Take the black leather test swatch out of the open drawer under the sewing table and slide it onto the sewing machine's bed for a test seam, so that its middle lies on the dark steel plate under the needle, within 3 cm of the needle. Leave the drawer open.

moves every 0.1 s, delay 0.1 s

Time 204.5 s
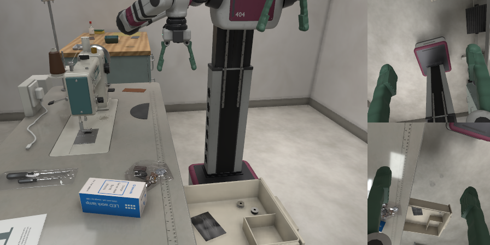C525 R494559479500600500599500516100e450524512 L563522434500600500401500484100e594477485

hold
R501500497500502497500
R502500492501504493493
R503500487502507488500
R505501480501511482490
R506501475500514477500
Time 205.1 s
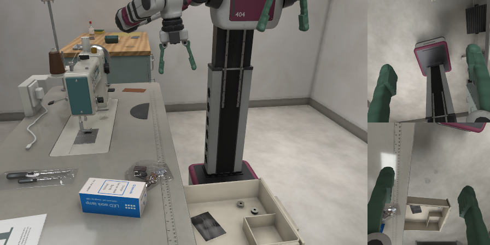C525 R496559473518598502598482505089e448522514 L563522434500600500401500484100e593477485

R506500472499517474492
R506499471497519472500
R505499470494519472493
R505499470493520473500
R504498471492521474494
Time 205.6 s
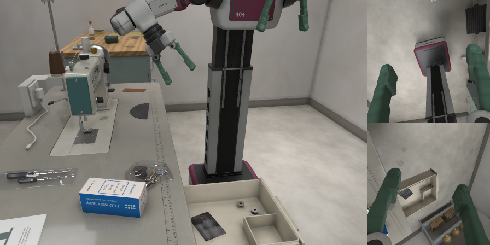C525 R499559455565573479569432475074e447525522 L563522434500600500401500484100e593476485

R503498472492522475500 L501500500
R503498472491522475494
R502498472491523476500
R501498472492524477493
R501498472492525478500
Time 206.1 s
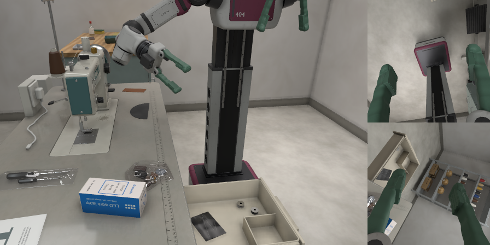C525 R500558440573535441518407468060e452539531 L563522434500600500401500484100e593476485

R501499472492527479492
R502499471493527479500
R502498471494527480492
R501498471495528480500
R501498472497528479492
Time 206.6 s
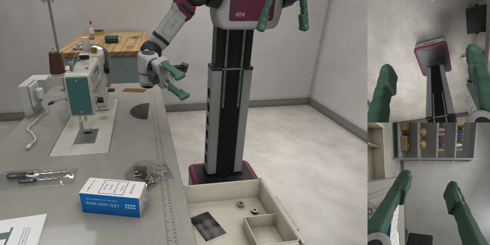C525 R500558424540505408467407481046e471558534 L563522434500600500401500484100e593476485

R501498472498527479500
R501497472500527479490
R503498471502527480500
R504499470505527480495
R506500470508527481500
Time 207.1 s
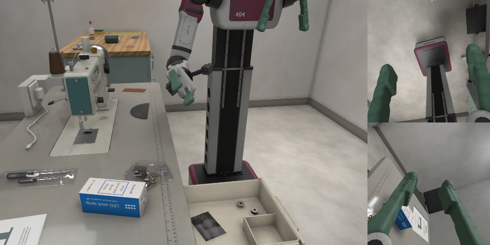C525 R501557409496502400433425502032e499568523 L563522434500600500401500484100e593476485

R509501470512527482500
R511500472514523480500
R514499475517518478500
R515499479519513475500
R516499483520507474500
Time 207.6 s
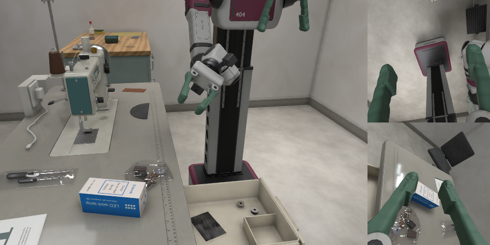C525 R507558395467538414412454513032e519558498 L563522434500600500401500484100e593476485

R515499487522503474500
R516498491523501475500
R515497495522499478500
R513496499521498481500
R510496502517498485500
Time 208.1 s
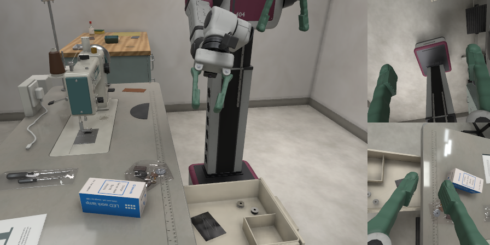C525 R515557390491579440401490503032e516540478 L563522434500600500401500484100e593476485

R506497503512499490500
R503498502507499494500
R502499501
R501500501501500500500
R500500500
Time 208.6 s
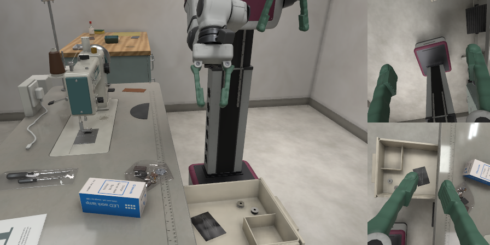C525 R517556391499587450400500501032e514534474 L563522434500600500401500484100e593476485

hold
hold
R500501500 L500501500
R500504501e500505500 L500504501e501508499
R500510501e500511500 L500509501e501513499
R500514500e500515500 L500514500e500516500
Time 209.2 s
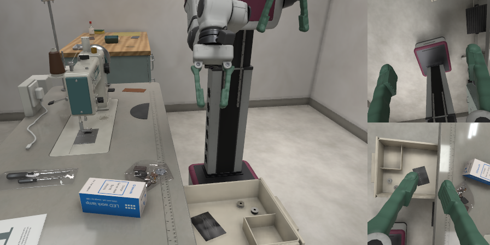C525 R517558391499587450400500501032e514536474 L563524434500600500401500484100e594479485

R500518499e500518500 L500518500e500518500
R500522500e500521500 L500522500e500522500
R500525500e500523501 L500525500e501527498
R500525500e500523501 L500526500e501528498
R500524500e500523501 L500524501e501525499
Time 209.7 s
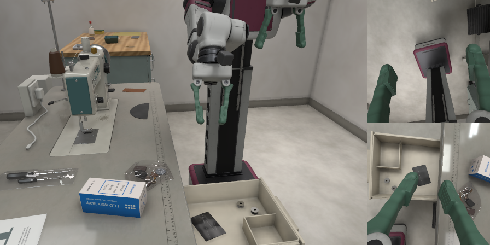C525 R517570391499587450400500501032e514548474 L563536434500600500401500484100e594492484

R500522500e500522500 L500521501e500521500
R500522501e500522500 L500522501e500522500
R500521501e500522500 L500522500e500522500
R500521500e500522500 L500522500e500522500
R501522500e500521500 L501521500e500521500
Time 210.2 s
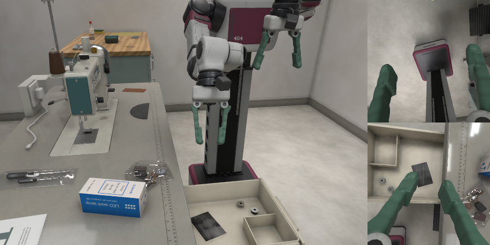C525 R517582391499587450400500501032e514560475 L563548434500600500401500484100e594505484

R500522500e500521500 L501521501e500522500
R500522500e500522500 L500521501e500522500
R500521500e500522500 L500522501e500522500
R500521500e500521500 L500521500e500521500
R500520500e500521500 L500521500e500520500
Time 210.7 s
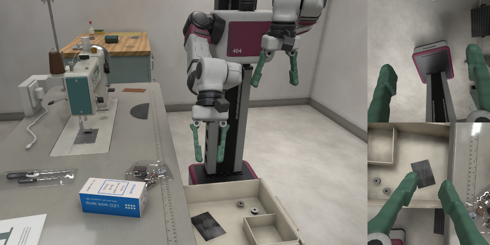C525 R517596391499587450400500501032e514573475 L563562434500600500401500484100e594517484

R500521500e500522500 L500522500e500521500
R500522500e500522500 L500522501e500523500
R500522500e500522500 L500522501e500522500
R500522501e500522500 L500522500e500521500
R500521501e500521500 L500521500e500520500
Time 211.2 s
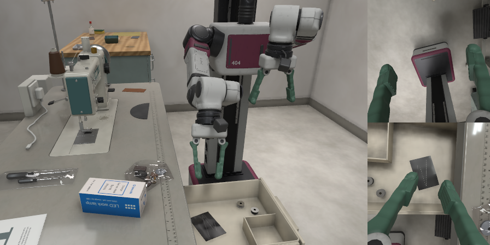C525 R517607391499587450400500501032e514585475 L563573434500600500401500484100e594529484

R500521500e500521500 L501521501e500521500
R500519500e500520500 L501519501e500519500
R500516500e500519499 L500516500e499515502
R500511500e500514499 L500511500e499510502
R500506500e500508499 L500506501e500506501
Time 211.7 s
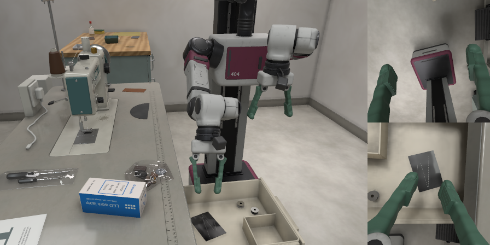C525 R517617391499587450400500501032e514595474 L563583434500600500401500484100e594538485

L500502501
hold
hold
hold
R500509497
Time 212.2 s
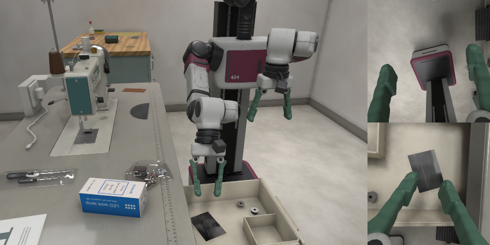C525 R517618391499587450400500501032e514596474 L563584434500600500401500484100e594539485

R500518493
R500526490
R500529488
R501526490
R501519493
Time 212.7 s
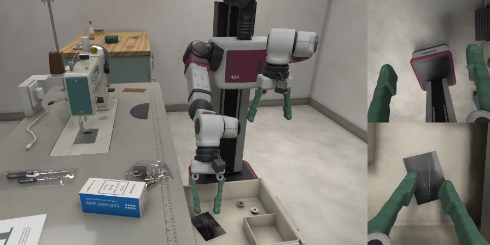C525 R517631386499587451400500502032e516594473 L563584434500600500401500484100e594539485

R500514495
R500511497499500500468
R500508498
R500506500
R500506500
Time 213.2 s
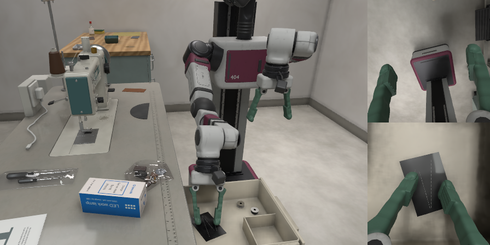C525 R517635384499586449400500501031e518593473 L563584434500600500401500484100e594539485

hold
hold
hold
hold
hold
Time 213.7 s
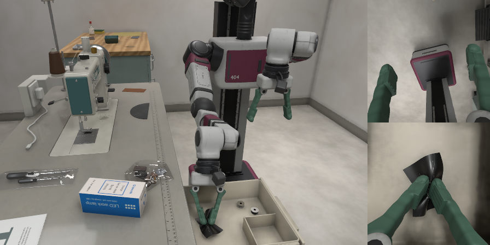C525 R517636384499586449400500501003e518593473 L563584434500600500401500484100e594539485

hold
hold
hold
R500503501 L500499499
R500499501e500495500 L500496499e500494500
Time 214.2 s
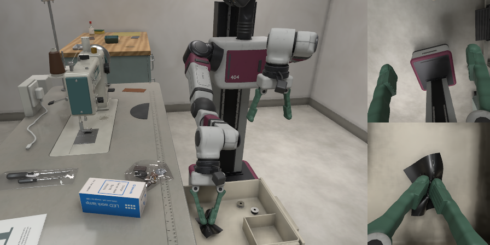C525 R517636384499586449400500501002e518593473 L563584434500600500401500484100e594539485

R500493501e500489500 L500491499e500490500
R499486501e500484500 L500485500e500485500
R500480501e500480500 L500480501e500480500
R500475500e500477499 L500475501e500475501
R500471500e499477499 L500472500e499472502
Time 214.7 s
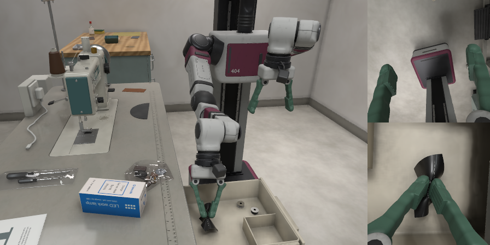C525 R517627384499586450400500501002e518584473 L563574434500600500401500484100e594529485

R500473501e499477499 L500474500e500474501
R500477501e500478500 L500478500e500478500
R500478500e500478499 L500478499e500478500
R500478500e500477499 L500478499e500478500
R500478500e500477499 L500478500e500479500
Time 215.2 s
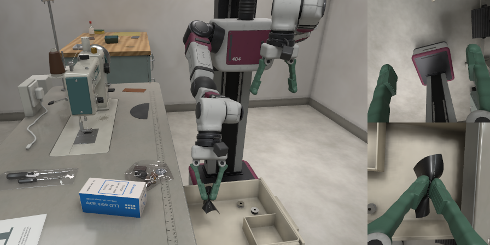C525 R517614384499586450400500501002e517571473 L563561434500600500401500484100e593516485

R500477500e500477499 L500477500e500478500
R500478500e500478499 L500478500e500478500
R500478500e500478500 L500478500e500478500
R500478500e500478500 L500478500e500478500
R500478500e500478500 L500478500e500478500
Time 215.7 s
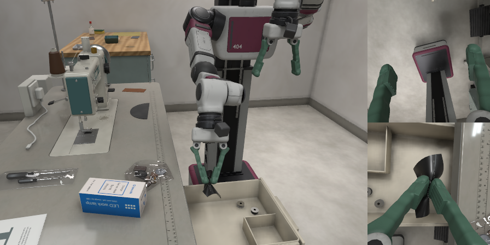C525 R517601384499586450400500501002e517559473 L563548434500600500401500484100e594503485

R500478500e500478500 L500478500e500479500
R500478501e500478500 L500478500e500478500
R500479501e500478500 L500479500e500479500
R500483500e501478500 L499482500e500482499
R500488500e501482500 L499488500e500488499
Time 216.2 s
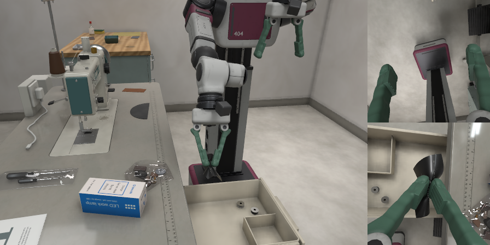C525 R517590384499586450400500501002e518547473 L563537434500600500401500484100e594492485

R500494500 L500494500
hold
hold
hold
R500498500
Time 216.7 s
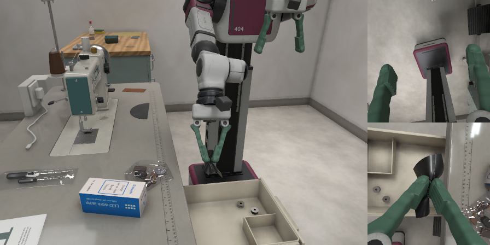C525 R517589384499586450400500501002e518545473 L563535434500600500401500484100e594491485

hold
R497499504500502500500
R490501511500505500500
R482502521499510501500 L500500500
R475503529498514502500
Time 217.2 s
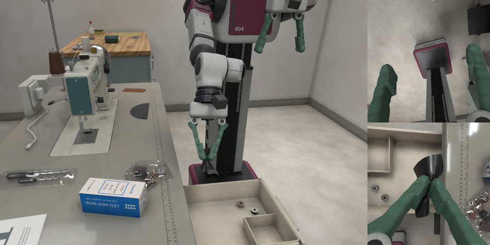C525 R512589389495586449400499509002e515552477 L563535434500600500401500484100e594491485

R471503534498517502500
R469503535498518502500
R468504536499518502500
R468504536499518502500
R468504536499518502500
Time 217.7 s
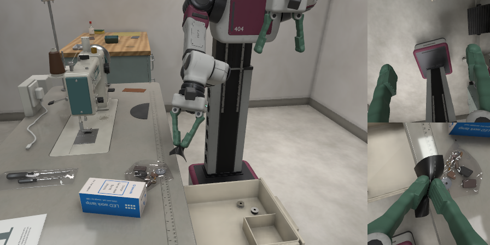C525 R494591410474583451410497544002e507567492 L563535434500600500401500484100e594491485

R468504536498518502500
R468504536498518502500
R469504537499518503500
R469504537499518503500
R469503536498518502500
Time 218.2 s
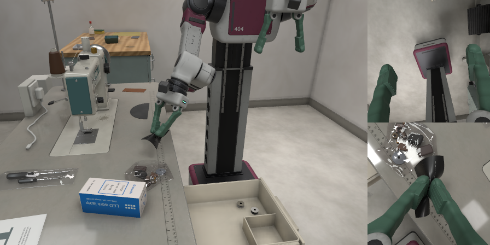C525 R478593427457580459427496568002e499574505 L563535434500600500401500484100e594491485

R469503536498518502500
R468504537499518502500
R469504537499518502500
R469504536498518502500
R469503536498518502500
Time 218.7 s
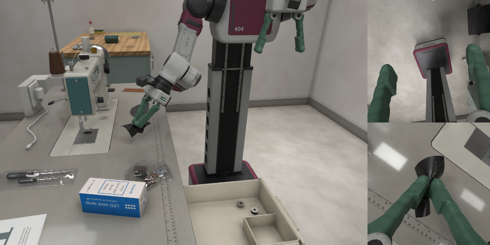C525 R458595449442577474457498590002e488577518 L563535434500600500401500484100e594491485

R470503537498518502500
R471505535498517502500
R472507531499515502500
R476511523499512502500
R482518512500507501500
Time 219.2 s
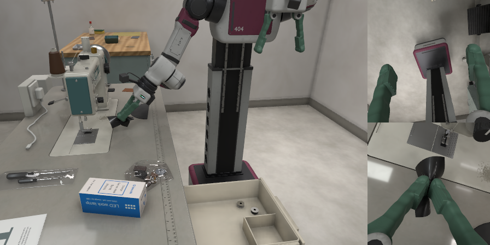C525 R444598464434574488482500598002e477574529 L563535434500600500401500484100e594491485

R487521503
R490519499
R494515499500500500530
R498509500
hold
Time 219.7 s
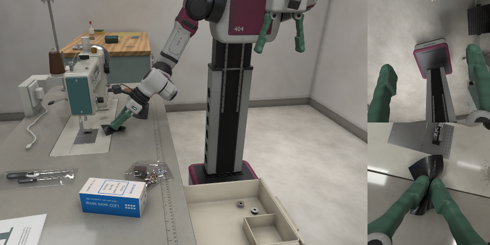C525 R439607465434574490484499599002e477575531 L563535434500600500401500484100e594490485

hold
hold
R500500500
hold
R500500500
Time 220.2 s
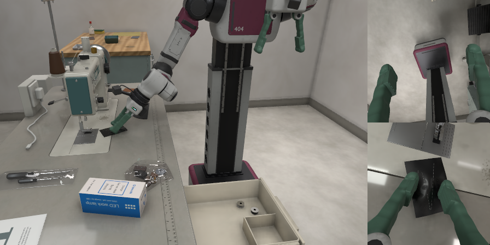C525 R439608465434574490484499599032e477575531 L563535434500600500401500484100e594491485

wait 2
R503499502499500504490
R505497505498500507490
R506497507499500509493
R506499507499500509500
R504504504
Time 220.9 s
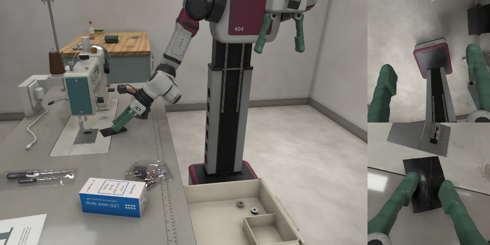C525 R441607467426567488484500599032e484578534 L563535434500600500401500484100e594490485

R500507501500500502500
R491505499
R484505497
R478505496
R476505496
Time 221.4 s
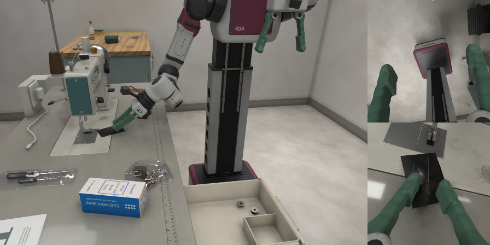C525 R437608466424563488484500599025e481577533 L564535434500600500401500484100e594490485

R476505496
R477505497
R478505497
R481505497
R488505499
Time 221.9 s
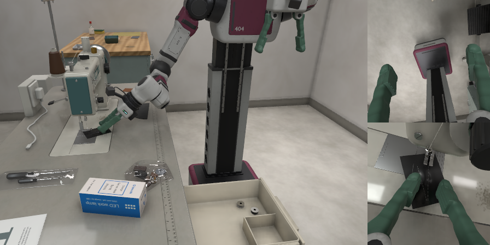C525 R426608464424564488484500599025e473572531 L564535434500600500401500484100e594490485

R494505500
R497505501500500499500
hold
R499504501
R499500501
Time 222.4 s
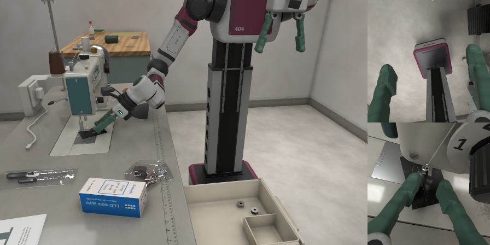C525 R425608464424564487484500599025e472572531 L563535434500600500401500484100e594490485

R500495501
R506491501
R515488502500500500529
R526485504
R534483505500500500540
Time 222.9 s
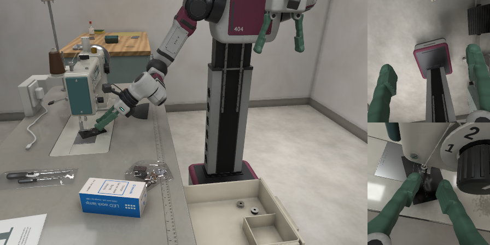C525 R431602465424564487484500599026e474573532 L563535434500600500401500484100e594490485

R536483505500500500540
R534484504500500500540
R527487503500500500540
R519491503501501500540
R509496502501501500540
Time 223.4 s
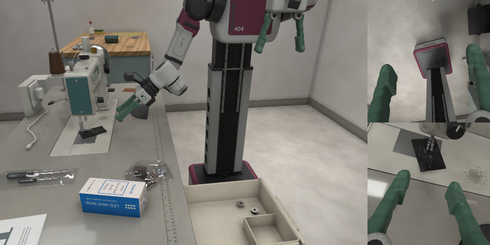C525 R447595468424564487484500599067e485578532 L563535434500600500401500484100e594490485

R502499500500500500533
hold
R500500500
hold
hold
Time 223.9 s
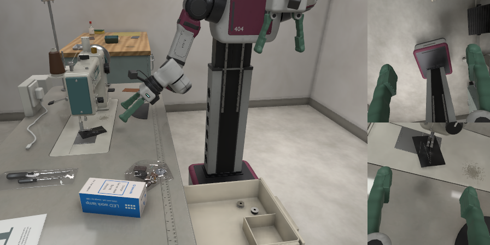C525 R448595468425564487484500599100e485579532 L563535434500600500401500484100e594491485

hold
hold
hold
hold
hold
